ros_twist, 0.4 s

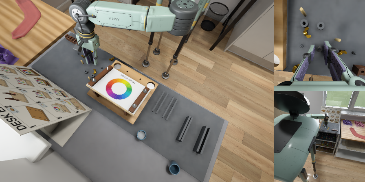R 780 -160 813, 21 4 -98, 17 -99 0, 24. Base. Camera 990 241 1375, -34 -18 -92, -57 82 5

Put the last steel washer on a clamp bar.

twist: {linear: {x: 0.000, y: 0.000, z: -0.002}, angular: {x: -0.09, y: 0.44, z: 0.00}}
gripper: {position: 0.024}
cmd_vel: {linear: {x: 0.000, y: 0.000}, angular: {z: 0.000}}
